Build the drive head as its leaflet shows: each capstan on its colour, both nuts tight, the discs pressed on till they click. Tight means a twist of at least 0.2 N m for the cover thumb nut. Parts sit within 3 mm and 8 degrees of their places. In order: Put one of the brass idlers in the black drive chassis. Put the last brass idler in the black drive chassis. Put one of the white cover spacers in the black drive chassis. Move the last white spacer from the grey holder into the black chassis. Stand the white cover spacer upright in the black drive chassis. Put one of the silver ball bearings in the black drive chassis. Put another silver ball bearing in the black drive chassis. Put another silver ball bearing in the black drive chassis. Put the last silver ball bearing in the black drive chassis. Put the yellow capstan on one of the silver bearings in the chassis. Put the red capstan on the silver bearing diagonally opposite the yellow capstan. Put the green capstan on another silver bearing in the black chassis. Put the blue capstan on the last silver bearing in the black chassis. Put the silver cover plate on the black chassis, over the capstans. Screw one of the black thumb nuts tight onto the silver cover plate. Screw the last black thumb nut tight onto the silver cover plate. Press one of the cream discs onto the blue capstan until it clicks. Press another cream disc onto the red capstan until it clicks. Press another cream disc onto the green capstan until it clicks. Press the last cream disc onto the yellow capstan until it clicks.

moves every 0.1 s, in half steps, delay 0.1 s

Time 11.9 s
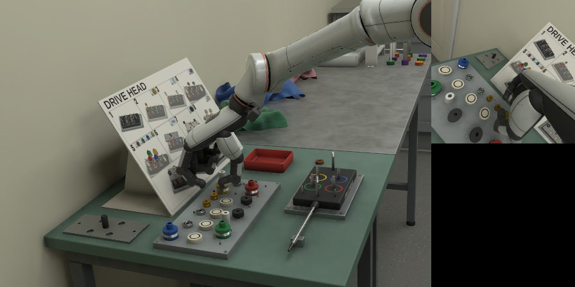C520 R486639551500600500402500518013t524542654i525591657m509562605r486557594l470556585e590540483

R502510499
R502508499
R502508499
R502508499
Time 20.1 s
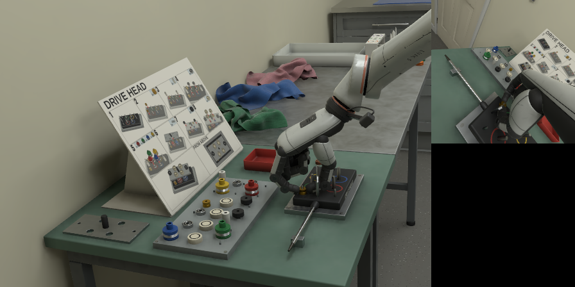C520 R535642539496600502401496509003t525549654i526581656m509564589r486560580l469559572e617530462

Rt500499500i500501500
R502496499t500498500i500501500
R502488499t500498500i500502500
R499474498t500497500i500502500
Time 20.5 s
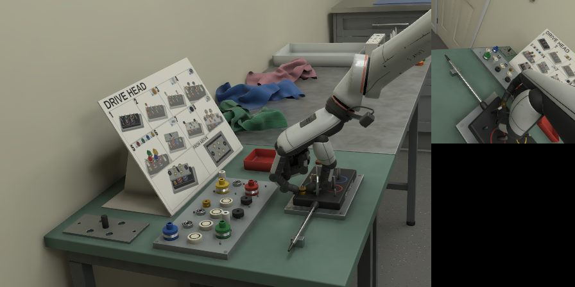C520 R535641539496600502400496509005t524547655i526583657m509564589r486560580l469559572e617530462

R490454499500502500500t500495500i499508500m500499505r500498503l500499502
R477440501500506500500t500496500i499507500m500499508r500497509l500499505
R454436503499512498500m500499508r500500507l500498504
R435438506499518498500m500500508r500499504l501498507
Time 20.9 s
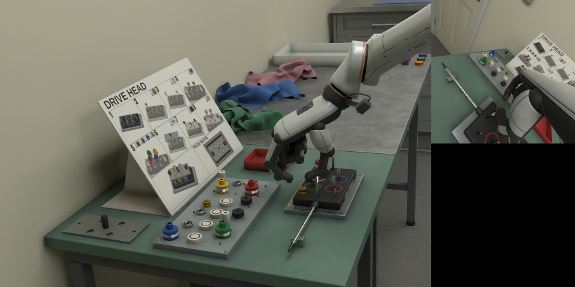C520 R532633539496600502401496511013t524543654i525590657m509563594r486558583l469558575e618529459

R419458506499524498500m499499507r500500503l501499505
R409480505500526500500m499499506
R402506505500526500500m500500503r500500503l501500502
R402524505500528500500m500500502r500500503l501500502
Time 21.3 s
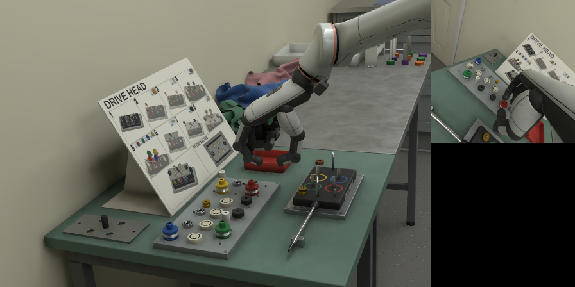C520 R516624541499600501404499528013t524542654i525591657m509562603r486558589l469557581e615530462

R403536504501528502500r500500503
R406538505502526503500r500500503l500499502
R415536504501524502500r500499502
R427532504501520502500
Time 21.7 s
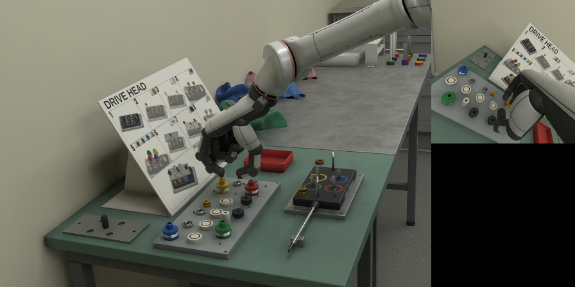C520 R497629542500600499411501545013t524542655i525591657m509562605r486558592l470557583e602533470

R449524501504514502500l501500500
R471516499504508502500
R488508500502504503500
R498502501501502502500
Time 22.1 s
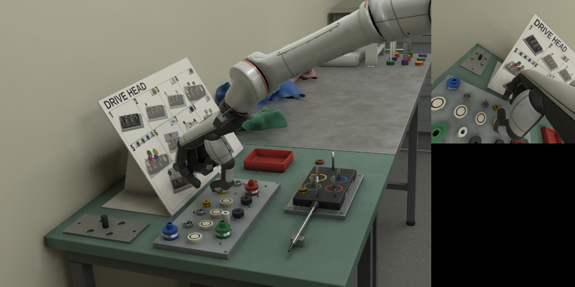C520 R482636542501600500418501557013t524542655i525591657m509562605r486557594l470556585e593536473

hold
hold
hold
hold
hold
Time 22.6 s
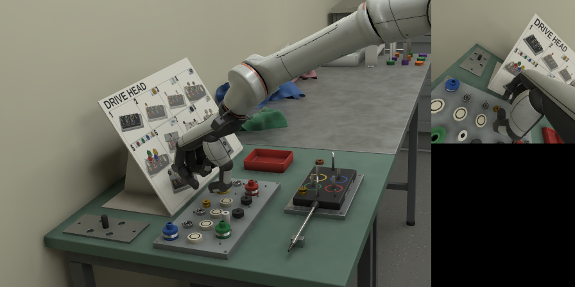C520 R482637542500600500418500558013t524542655i525591657m509562605r486557594l470556584e592536474

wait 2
R504510500
R504522500
R504530500
R502528499
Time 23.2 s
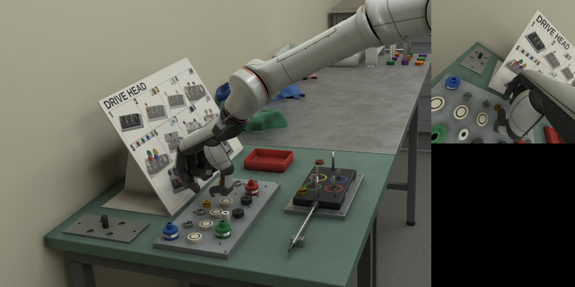C520 R482640543500600500418500558013t524542655i525591657m509562605r486557594l470556584e592537474

R502522499
R502512499
hold
hold
